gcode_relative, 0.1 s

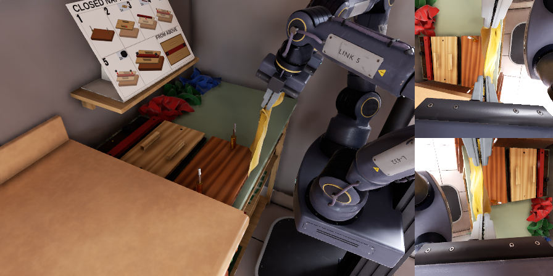R 288 54 313, 30 14 -94, 95 -4 30, 2. L 297 166 314, 28 -15 -95, -95 5 -29, 3. Base. Camera 161 797 680, 35 -71 -61, -89 -45 1

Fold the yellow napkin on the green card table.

T1 G91 G1 X-0.7 Y14.3 Z-0.6 A-0.1 B0.1 C0.9 S1.7
T2 G91 G1 X-2.2 Y14.5 Z-0.2 A0.0 B0.0 C0.5 S1.3
